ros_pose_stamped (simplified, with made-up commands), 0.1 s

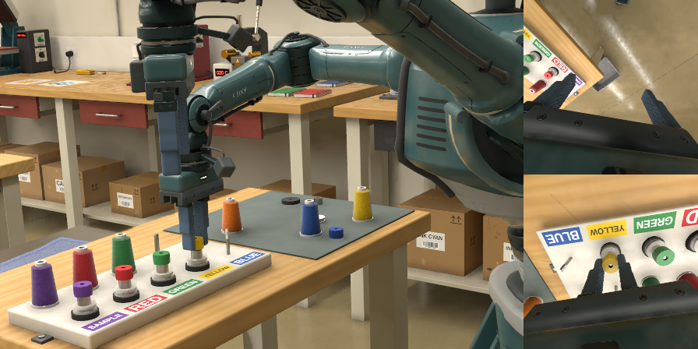R 465 -216 68, 1 0 -100, 55 84 1, 23. L 448 130 280, 0 0 -100, 0 100 0, 110. Base. Camera 339 1143 479, 1 -98 -22, -100 0 -5
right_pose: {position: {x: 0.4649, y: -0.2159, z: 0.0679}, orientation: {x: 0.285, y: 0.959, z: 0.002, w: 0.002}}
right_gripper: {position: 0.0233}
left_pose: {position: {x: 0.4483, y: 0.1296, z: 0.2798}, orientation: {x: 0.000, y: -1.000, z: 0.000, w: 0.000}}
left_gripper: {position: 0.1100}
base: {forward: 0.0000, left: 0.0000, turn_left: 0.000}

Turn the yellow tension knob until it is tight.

right_pose: {position: {x: 0.4637, y: -0.2161, z: 0.0680}, orientation: {x: 0.527, y: 0.850, z: 0.003, w: -0.002}}
right_gripper: {position: 0.0004}
left_pose: {position: {x: 0.4480, y: 0.1296, z: 0.2798}, orientation: {x: 0.000, y: -1.000, z: 0.000, w: 0.000}}
